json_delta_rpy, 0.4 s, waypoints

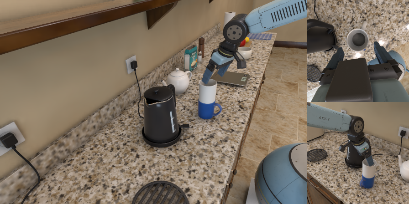R 80 -534 1141, -12 -35 -93, -93 36 -1, 94. Camera 836 -325 1514, -68 -49 -54, -53 84 -9

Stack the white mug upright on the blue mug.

{"arm": {"position": {"x": 12.9, "y": 36.9, "z": 51.3}, "rotation": {"roll": 0.1, "pitch": 0.0, "yaw": 0.0}}}
